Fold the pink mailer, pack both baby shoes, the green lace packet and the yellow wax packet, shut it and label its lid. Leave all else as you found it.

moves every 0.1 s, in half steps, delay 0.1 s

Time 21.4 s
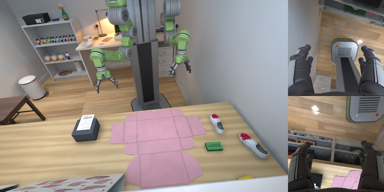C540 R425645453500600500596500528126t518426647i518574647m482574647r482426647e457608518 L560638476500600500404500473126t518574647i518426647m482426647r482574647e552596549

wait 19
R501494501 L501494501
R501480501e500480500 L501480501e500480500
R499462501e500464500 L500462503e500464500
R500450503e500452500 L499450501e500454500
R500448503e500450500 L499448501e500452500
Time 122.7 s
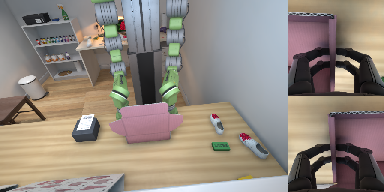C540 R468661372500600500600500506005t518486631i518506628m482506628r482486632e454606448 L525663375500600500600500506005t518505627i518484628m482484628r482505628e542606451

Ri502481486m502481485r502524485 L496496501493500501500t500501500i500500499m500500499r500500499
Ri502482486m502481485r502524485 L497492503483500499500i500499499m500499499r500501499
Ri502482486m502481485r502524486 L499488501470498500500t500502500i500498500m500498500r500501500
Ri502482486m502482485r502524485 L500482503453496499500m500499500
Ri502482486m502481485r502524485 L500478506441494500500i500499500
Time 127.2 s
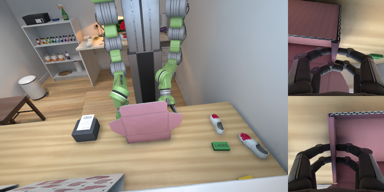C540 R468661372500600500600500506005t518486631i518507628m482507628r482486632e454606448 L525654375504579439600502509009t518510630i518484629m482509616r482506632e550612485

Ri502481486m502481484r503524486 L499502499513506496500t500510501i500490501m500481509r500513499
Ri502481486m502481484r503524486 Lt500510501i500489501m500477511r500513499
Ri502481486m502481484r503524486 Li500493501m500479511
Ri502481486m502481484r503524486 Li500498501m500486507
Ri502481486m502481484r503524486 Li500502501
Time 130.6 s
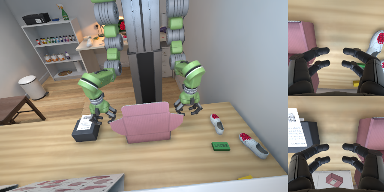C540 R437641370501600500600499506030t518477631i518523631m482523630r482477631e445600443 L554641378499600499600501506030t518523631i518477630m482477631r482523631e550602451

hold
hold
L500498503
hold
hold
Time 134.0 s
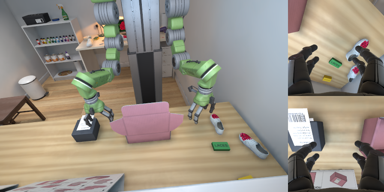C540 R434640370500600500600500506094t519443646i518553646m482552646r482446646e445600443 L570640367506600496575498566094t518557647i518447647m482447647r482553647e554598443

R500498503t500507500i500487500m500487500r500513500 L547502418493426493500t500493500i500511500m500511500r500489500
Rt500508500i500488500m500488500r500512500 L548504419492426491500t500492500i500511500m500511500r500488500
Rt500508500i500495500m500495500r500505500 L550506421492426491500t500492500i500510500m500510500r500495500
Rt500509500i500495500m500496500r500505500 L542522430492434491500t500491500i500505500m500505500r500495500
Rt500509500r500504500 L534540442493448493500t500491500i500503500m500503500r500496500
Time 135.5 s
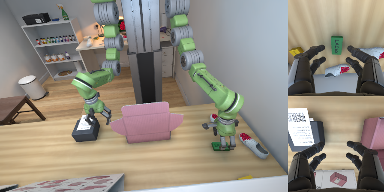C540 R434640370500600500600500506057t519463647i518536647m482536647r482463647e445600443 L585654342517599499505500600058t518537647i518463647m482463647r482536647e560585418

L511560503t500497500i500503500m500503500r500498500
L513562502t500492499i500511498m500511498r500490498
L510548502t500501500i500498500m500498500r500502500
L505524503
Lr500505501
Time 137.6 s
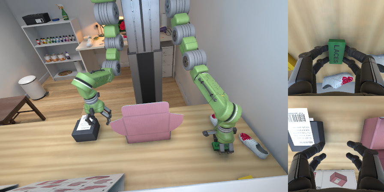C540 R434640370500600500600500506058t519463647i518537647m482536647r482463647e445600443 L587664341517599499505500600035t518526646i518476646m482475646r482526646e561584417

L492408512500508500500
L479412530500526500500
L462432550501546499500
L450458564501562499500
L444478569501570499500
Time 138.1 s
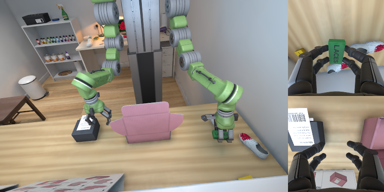C540 R434640370500600500600500506058t519463647i518537647m482536647r482463647e445600443 L582645348517598494528501596034t518526646i518476646m482475646r482525646e557592430

L442492573503572500500
L442496573503572500500e480544577
L444498572501572501500e482538573
L445498571501572501500e485532573
L444496572503572500500e485522570
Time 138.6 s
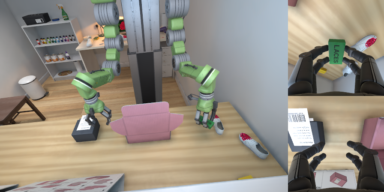C540 R434640370500600500600500506058t519463647i518537647m482536647r482463647e445600443 L567642366511598485579501561034t518526646i518476646m482475646r482525646e551603451

L444498572501572499500e488518567
L447498567501568501500e490514563
L454498557501558501500e493512552
L473498535501536501500
hold
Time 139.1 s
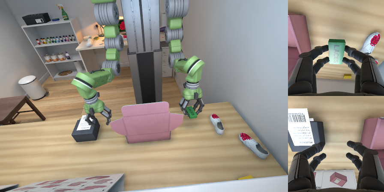C540 R434640370500600500600500506058t519463647i518537647m482536647r482463647e445600443 L554641382502598482600500509034t518526646i518476646m482475646r482525646e549606466

L497500503
hold
L494500500
L468500494
L438500485
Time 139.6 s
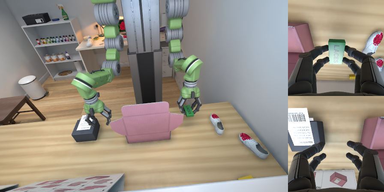C540 R434640370500600500600500506058t519463647i518537647m482536647r482463647e445600443 L553642382501598482600501507034t518526646i518476646m482475646r482525646e548606466

L416500478
L409500477
L405498475500502500500
L406498477
L408498475
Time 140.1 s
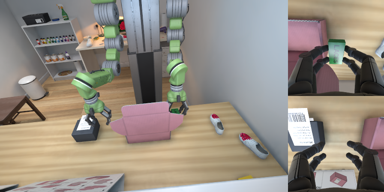C540 R434640370500600500600500506058t519463647i518537647m482536647r482463647e445600443 L531642376501599483600500506034t518526646i518476646m482475646r482525646e543604458

L409498477
L408498478
L408500478
L409504477
L416514478
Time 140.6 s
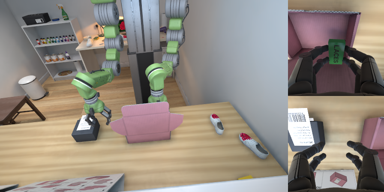C540 R434640370500600500600500506058t519463647i518537647m482536647r482463647e445600443 L507642370502599483600500506034t518526646i518476646m482475646r482525646e534600448

L443544484
L474572491
L495584497
L503580500
L506564500
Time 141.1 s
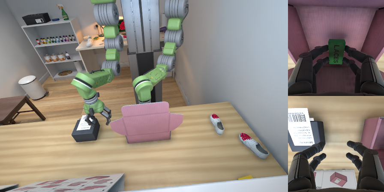C540 R434640370500600500600500506058t519463647i518537647m482536647r482463647e445600443 L496657366501599483600500506034t518526646i518476646m482475646r482525646e531601445

L506546500
L503524495
L502512490t500493498i500510497m500511497r500489497
Lt500498499i500503499m500504499r500496499
L503500497t500501500i500499500m500499500r500501500
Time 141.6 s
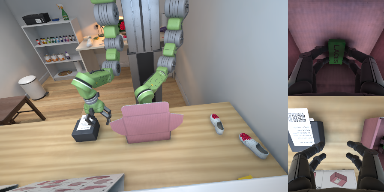C540 R434640370500600500600500506058t519463647i518537647m482536647r482463647e445600443 L496666365501599483600500506035t518526646i518476646m482475646r482526646e530602444

Lt500501500i500499500m500499500r500501500
Lt500502500i500498500m500498500r500502500
Lt500502500i500498500m500498500r500502500
Lt500505500i500494500m500494500r500506500
Li500494500r500505500
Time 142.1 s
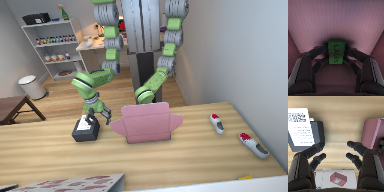C540 R434640370500600500600500506058t519463647i518537647m482536647r482463647e445600443 L497666364501598483600500506041t518529646i518472646m482472646r482529646e531602444

hold
hold
hold
hold
R478480514493500501500 L501472501
R455460527484500501500e490496536 L501442501t500503500i500496500m500496500r500504500
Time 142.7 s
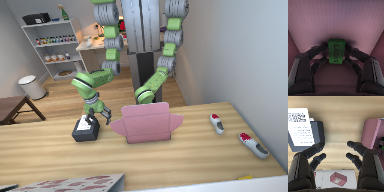C540 R434640370500600500600500506058t519463647i518537647m482536647r482463647e445601444 L497666364501599483600500506050t518533646i518467646m482467646r482533646e531602444

R437444538477500499500e489490550 L500412503t500504500e497492494
R431438540475500499500 L504402507
R430440542475500499500 L518402514499500499500
R430438539476500500500 L536406519496500498500
R431442537477500499500 L559426533494500500500
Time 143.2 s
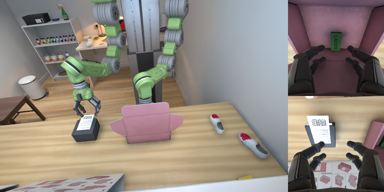C540 R417625379501598479600500506058t519463647i518537647m482536647r482463647e442600456 L498643366501598481600500506057t518537646i518463646m482464646r482536646e532600446

R436444536479500500500 L575442545493500501500
R445450531482500500500 L585452553492500500500
R455460527484500501500 L586456551492498497500
R474476516 L586456551492498497500
L586456551492500500500
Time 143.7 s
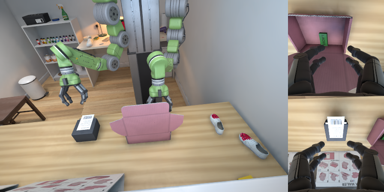C540 R402613386502593462600500506058t519463647i518537647m482536647r482463647e439598460 L518629377501596473600500506057t518537646i518463646m482463646r482537646e541602460

R501500501500500500500 L586458551492500500500
L586458551492500497500
L584456551492500497500
L579458550493500498500
L571464544493500498500e509500540
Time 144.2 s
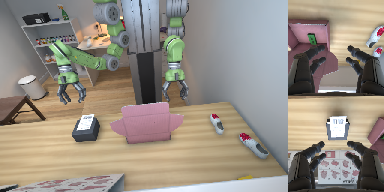C540 R402613386502593462600500506058t519463647i518537647m482536647r482463647e439598460 L539617389501594465600501506057t518537646i518463646m482463646r482537646e548602475

L559472536493500498500e505500530
L534484520e502500517
L514492509e501498504
Le501498499
hold
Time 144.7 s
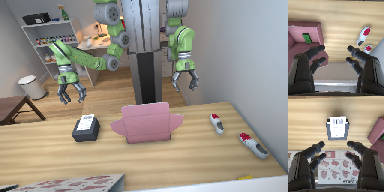C540 R402613386502593462600500506058t519463647i518537647m482536647r482463647e439599460 L549612395502592462600500505057t518537646i518463646m482463646r482537646e548602479

B500501500
B504508500
L501500501 B509521500
R506496500 B516536501
B521547501
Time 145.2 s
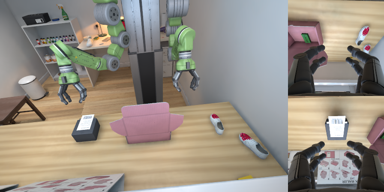C540 R405613385503592462600499506058t519463647i518537647m482536647r482463647e447598457 L552612394503592462600499506057t518537646i518463646m482463646r482537646e556602477

B524552501
B523553501
B521547501
B516536501
B510521500
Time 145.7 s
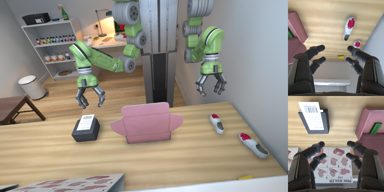C540 R435612373502593462600501507058t519463647i518537647m482536647r482463647e472598447 L582613383502593462600501506057t518537646i518463646m482463646r482537646e581602467

hold
hold
hold
hold
hold
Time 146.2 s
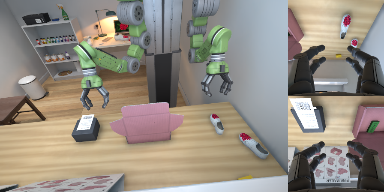C540 R436613373503592462600500507058t519463647i518537647m482536647r482463647e474598447 L583612382503592462600500506057t518537646i518463646m482463646r482537646e583602466

hold
hold
hold
hold
hold
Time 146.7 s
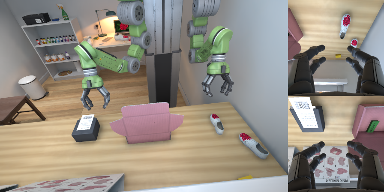C540 R437613372502593462600500507058t519463647i518537647m482536647r482463647e474598447 L584613382502592462600500506057t518537646i518463646m482463646r482537646e583602466

R500504503e500506500 L500506503e500506500
R501518501e500518500 L501518501e500518500
R503534500e500534500 L503534500e500534500
R501546501e501546501 L501546501e500546500
R501556501e501554501 L501558501e500554503
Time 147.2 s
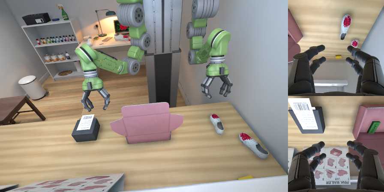C540 R437618372502593462600500507058t519463647i518537647m482536647r482463647e474605447 L584618382502592462600500506057t518537646i518463646m482463646r482537646e583608467

R500554503e501552501 L500554503e500552503
R500548503e500548500 L500550503e500548503
R500544503e500546500 L501544501e500546500
R501544501e500546500 L501544501e500546500
R501542501e500544500 L501542501e499544499
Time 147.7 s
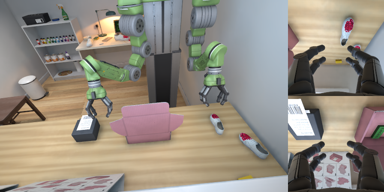C540 R437631373502593462600500507058t519463647i518537647m482536647r482463647e474617447 L584631382502592462600500506057t518537646i518463646m482463646r482537646e583621467

R501540501e499544499 L500542503e500544500
R501536501e499542499 L501536501e500542497
R501524501e497532497 L501526501e500532494
hold
R500500503e499504499 Le500504500
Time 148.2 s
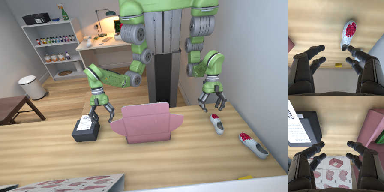C540 R437640372502593462600500507058t519463647i518537647m482536647r482463647e474626446 L584640382502592462600500506057t518537646i518463646m482463646r482537646e583630466

R500500503
hold
hold
L463498504503498500500t500504500i500496500m500496500r500504500
L426496502506498500500t500509500i500491500m500490500r500510500
